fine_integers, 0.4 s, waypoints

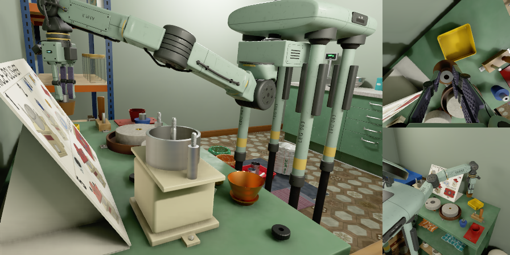R 792 -272 1013, 0 1 -100, -76 -65 0, 26. Base. Camera 965 590 1135, -60 -76 -26, -79 61 5
79199,-27224,101259,-28521,13092,90,2601,0,0,0

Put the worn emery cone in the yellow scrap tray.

80210,-33840,97168,-27807,14649,-94,1619,7,-1,-1
